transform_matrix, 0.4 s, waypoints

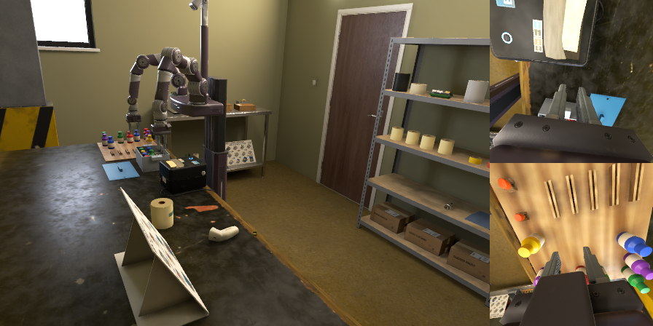R 369 -259 1010, 0 1 -100, 100 -2 0, 46. L 358 396 1082, 0 0 -100, 100 -1 0, 22. Base. Camera 833 2115 1622, -48 -81 -33, -87 49 5
right matrix: 0.015 1.000 0.003 0.369 1.000 -0.015 0.008 -0.259 0.008 0.003 -1.000 1.010; gripper: 0.046
left matrix: 0.013 1.000 -0.002 0.358 1.000 -0.013 0.002 0.396 0.002 -0.002 -1.000 1.082; gripper: 0.022
base: 0.000 0.000 0.000

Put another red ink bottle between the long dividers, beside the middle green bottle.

right matrix: 0.013 1.000 0.000 0.377 1.000 -0.013 -0.009 -0.402 -0.008 0.000 -1.000 1.009
left matrix: 0.013 1.000 -0.003 0.358 1.000 -0.013 0.003 0.395 0.003 -0.003 -1.000 1.082
